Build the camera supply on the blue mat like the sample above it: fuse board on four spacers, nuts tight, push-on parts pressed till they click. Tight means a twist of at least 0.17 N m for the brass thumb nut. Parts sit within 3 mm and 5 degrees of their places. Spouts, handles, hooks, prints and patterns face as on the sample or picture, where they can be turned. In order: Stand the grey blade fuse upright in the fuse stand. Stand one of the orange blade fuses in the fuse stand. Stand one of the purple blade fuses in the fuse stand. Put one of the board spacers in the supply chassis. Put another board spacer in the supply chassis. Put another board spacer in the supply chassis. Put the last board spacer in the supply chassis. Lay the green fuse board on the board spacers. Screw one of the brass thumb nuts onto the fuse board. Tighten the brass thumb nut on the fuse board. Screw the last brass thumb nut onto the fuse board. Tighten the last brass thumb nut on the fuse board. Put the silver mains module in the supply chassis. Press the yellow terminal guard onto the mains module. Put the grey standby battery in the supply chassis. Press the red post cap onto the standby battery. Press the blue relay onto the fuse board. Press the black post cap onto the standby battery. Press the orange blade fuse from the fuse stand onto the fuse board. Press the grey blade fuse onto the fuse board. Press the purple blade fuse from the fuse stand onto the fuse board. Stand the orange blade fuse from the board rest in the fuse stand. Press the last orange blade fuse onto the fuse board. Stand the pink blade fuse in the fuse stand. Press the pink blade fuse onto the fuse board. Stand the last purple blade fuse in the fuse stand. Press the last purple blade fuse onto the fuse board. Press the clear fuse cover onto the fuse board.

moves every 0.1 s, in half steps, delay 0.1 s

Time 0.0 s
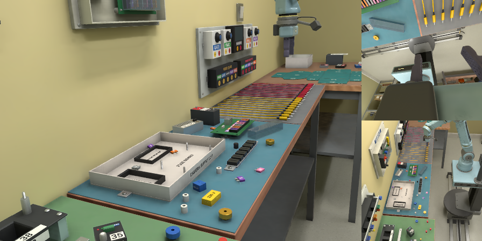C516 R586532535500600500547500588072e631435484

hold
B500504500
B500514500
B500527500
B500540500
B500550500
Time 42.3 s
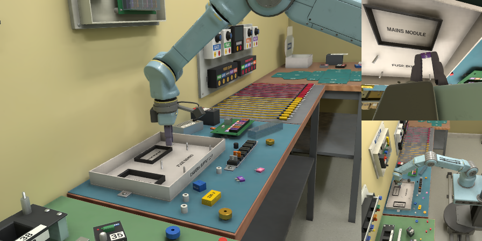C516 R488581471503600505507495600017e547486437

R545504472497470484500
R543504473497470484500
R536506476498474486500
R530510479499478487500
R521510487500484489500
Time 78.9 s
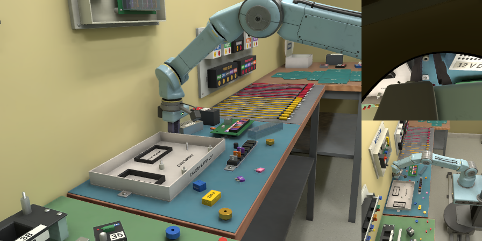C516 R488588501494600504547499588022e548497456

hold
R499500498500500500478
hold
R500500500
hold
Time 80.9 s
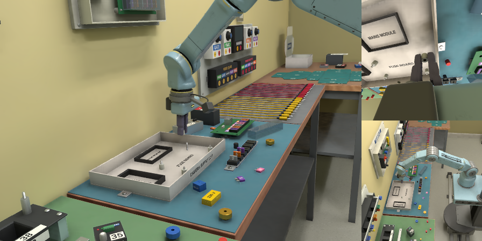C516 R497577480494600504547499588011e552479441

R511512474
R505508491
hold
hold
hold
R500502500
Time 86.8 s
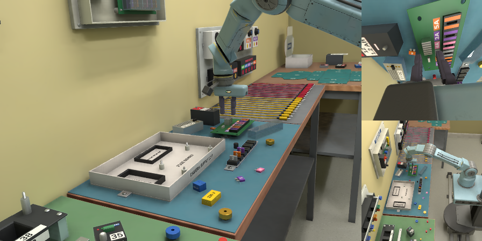C516 R532576526500600501589500454027e556484459

R500500500
hold
R500502500
R500516500
R500528500
R500530500
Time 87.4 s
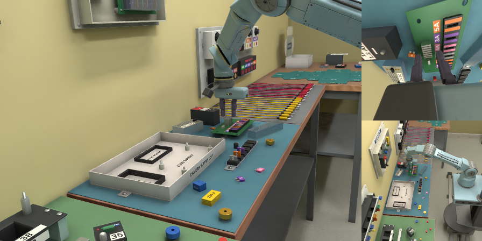C516 R533579526500600500589500454027e556485460

R500526500
R502518499
R504510498
hold
hold
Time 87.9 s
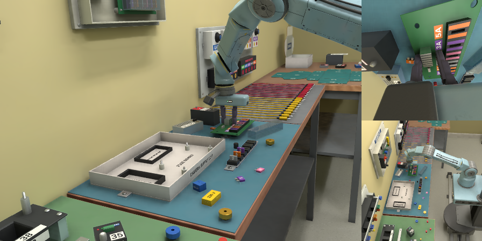C516 R533584526500600500589500454027e555488461

hold
R500498500500502500473
hold
R500500500500500500500
hold
hold
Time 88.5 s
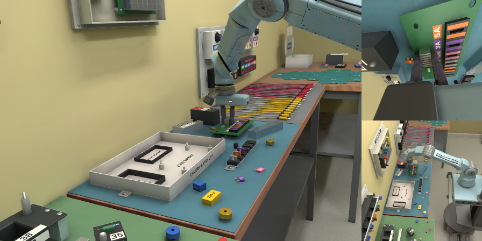C516 R533584526500600500588500453017e555488461

hold
hold
hold
R499488498
R496476495
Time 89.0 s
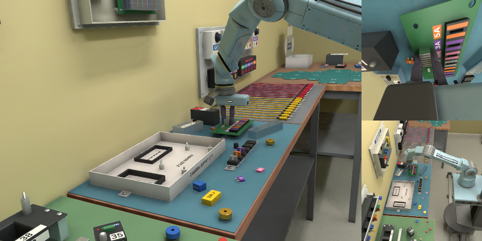C516 R533584526500600500588500453017e555488461

R483466475
R466464451
R453472429
R446486419
R442494414e479496429
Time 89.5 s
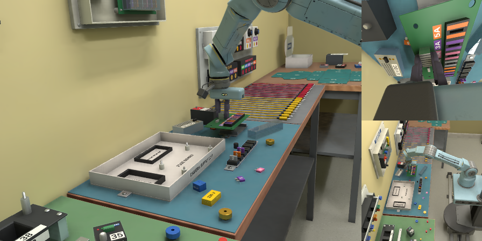C516 R527576517500600501588500453017e554482452

R442494414e479500429
R444496413
R445496415
R443496416
R443496416
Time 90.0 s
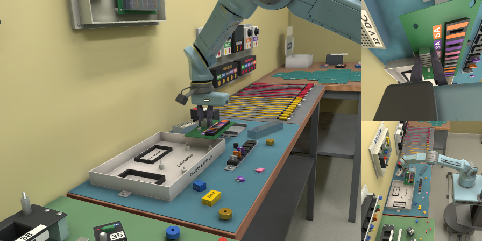C516 R511575493500600501588500453017e549482433

R442498414
R445500415
R452508427
R460516441
R476520463
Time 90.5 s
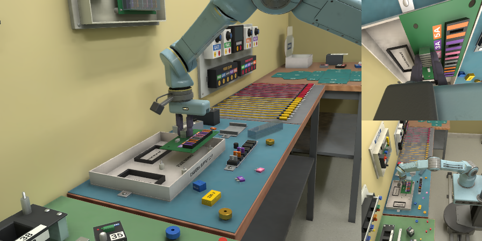C516 R496575470500600501588500453017e546485419

R490518482
R497510497
hold
R500500500
hold
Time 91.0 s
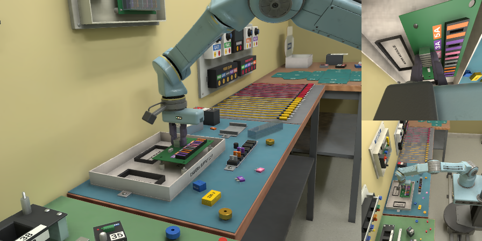C516 R492579465500600501588501453017e545488416

hold
R500502500500502500500
R500506500
R500508500
R500510500
R500510500
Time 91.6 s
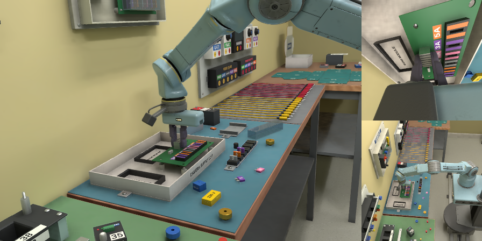C516 R492580465500600501588501452017e544489416

R500512500
R500510500
R500508500
R500504500
hold
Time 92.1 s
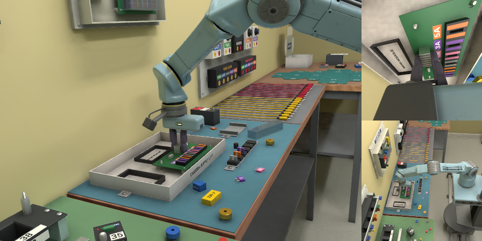C516 R492583465500600501588500452017e544491416

hold
R500502500500500500510
hold
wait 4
R498498501
R496496502
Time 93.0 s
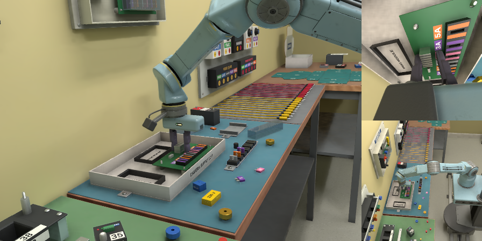C516 R492583465500600501588500452027e543491416

R496486502
R499474503
R501462502e508484494
R507458501500500500506
R536470509
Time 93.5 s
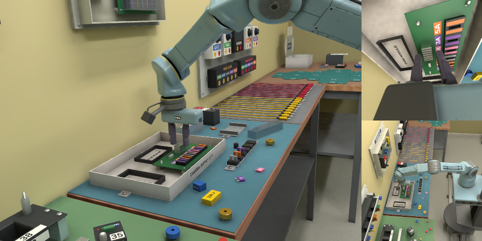C516 R492577466500600501588501452027e545488416

R569486519
R591500525
R599508523
R602512526
R603512528
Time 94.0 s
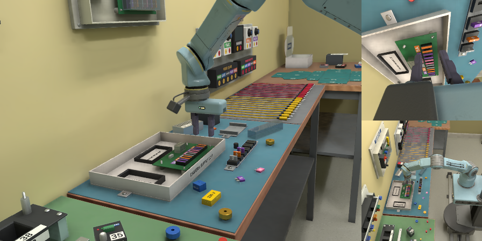C516 R510574470499600501588501452033e551476417

R603512528
R604512526499498498500
R602512526e524470537
R600512527500500500500e524474542
R590512523
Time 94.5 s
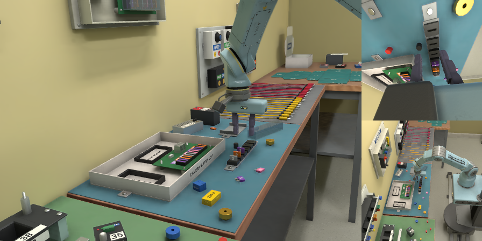C516 R539578478500600500588500453033e559466426

R575512518
R549514512
R527514508
R510510504
hold
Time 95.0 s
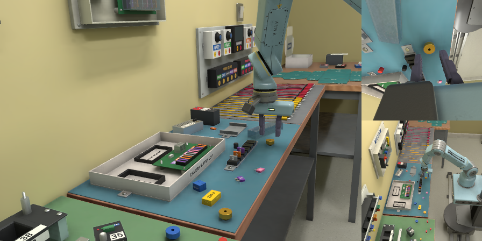C516 R556581482500600500588500453033e563463436

hold
hold
R500520500
R500538500
R502530499
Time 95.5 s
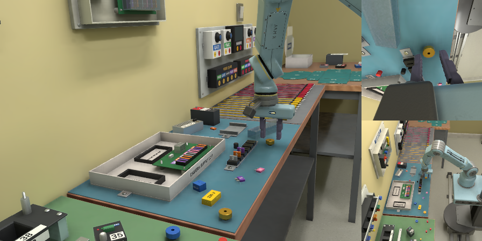C516 R556585482500600500588500453033e562464438

R504512498
R504504498
hold
hold
R499498498500500500467
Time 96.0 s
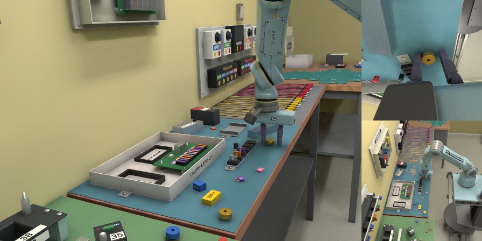C516 R557588482500600500588500453033e561467440

hold
R500500500
hold
hold
hold
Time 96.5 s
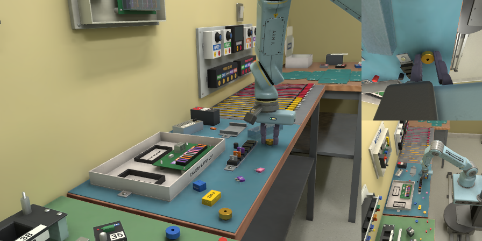C516 R557588482500600500588500453022e561466440

hold
hold
R498490501
R494476500
R471464497
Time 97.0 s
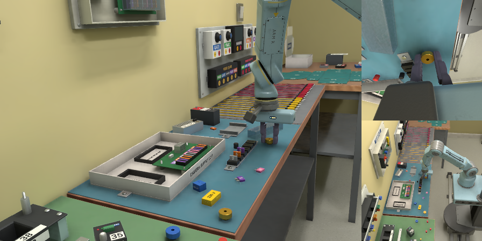C516 R556586482500600500588500453022e561466440

R446462497
R422470494
R406480494
R399486493
R399488493
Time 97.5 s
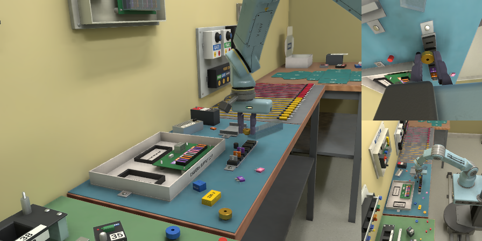C516 R537578481500600500588500453022e558467429

R399490493
R399492493
R401492492
R402494494
R413502495
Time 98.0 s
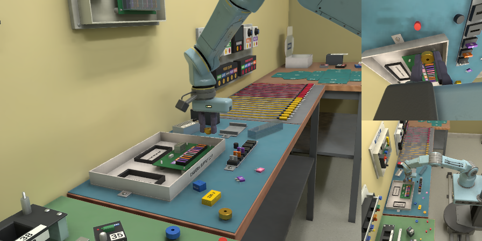C516 R510575479500600500588500453022e550478424

R431512496
R458518498
R482518499
R496512500
hold
